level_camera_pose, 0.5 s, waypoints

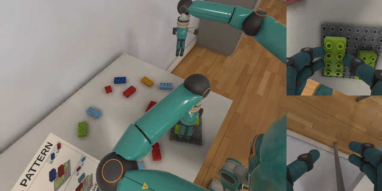R 175 577 767, 0 100 -4, -13 -4 -99, 46, tips 0 -32 146, 12 31 147, -12 31 147. L 128 582 287, -1 100 -5, 20 5 98, 25, tips 0 21 145, 12 -21 146, -12 -21 146. Base. Camera 640, -4 79 62, 100 5 0
R544644442500600496487496401046t500500500i500500500m500500500 L532645322499600495520505598025t500500500i500500500m500500500 B500500500

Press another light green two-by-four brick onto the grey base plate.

L532651322499600496520504598011t500476489i500521492m500521492
